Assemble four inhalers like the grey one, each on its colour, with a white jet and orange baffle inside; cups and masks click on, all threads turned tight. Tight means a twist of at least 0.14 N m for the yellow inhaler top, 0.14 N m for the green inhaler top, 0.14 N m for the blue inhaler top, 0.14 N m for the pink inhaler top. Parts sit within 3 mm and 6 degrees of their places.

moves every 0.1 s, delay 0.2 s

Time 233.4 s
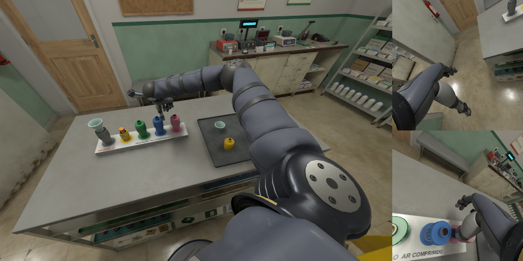C545 R457615394500600500506500600063t505509623i524587625m506587626r490540566l479540559e532544351 L355572204500600500565500424096t515512623i521394624m504394625r487393622l472396602e401578137 E459545

R483500491500493500500t505494501
R481501496499492500500t507497501
R480500502500493500500t509500501
R482501508500493500500t509504501
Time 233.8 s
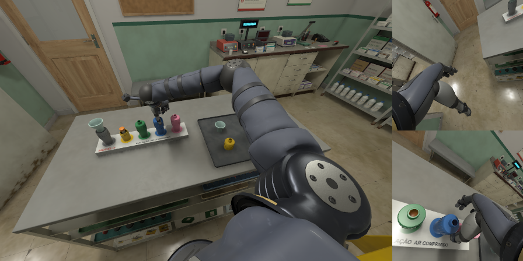C545 R451615390500600500496500600072t507500623i524587625m506587626r490540566l479540559e529544351 L355571204500600500565500424096t515512623i521394624m504394625r487393622l472396602e401578137 E459545

R487501514500493500500t508507501e491500498
R494501518500493500500t505509501
R501500521501493500500t502510501
R508501519501493500500t498511501
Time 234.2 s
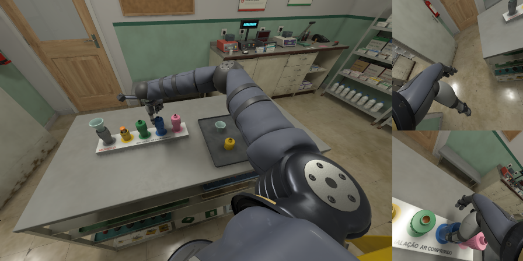C545 R445615395500600500484500599072t522500624i524587625m506587626r490540566l479540559e525545350 L355572204500600500565500424096t515512623i521394624m504394625r487393622l472396602e402577138 E459545

R514501515500493500500t493510500
R518502508500493500500 L502499501
R521503502500493500500t488499500
R519502494500492500500t487493500
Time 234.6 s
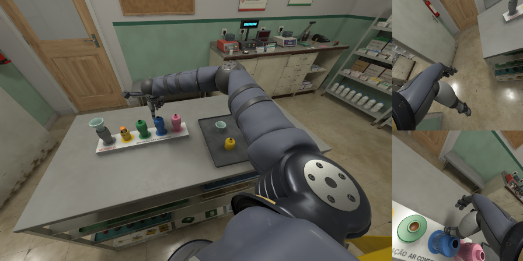C545 R448615400500600500475500597055t524517624i524587625m506587626r490540566l479540559e529546351 L355572204500600500565500424096t515512623i521394624m504394625r487393622l472396602e402577137 E459545

R515502487500492499500t488487500
R506502481500492500500t493483500 L500500497
R499501480500492500500t498484500
R493501481500492500500t503487500
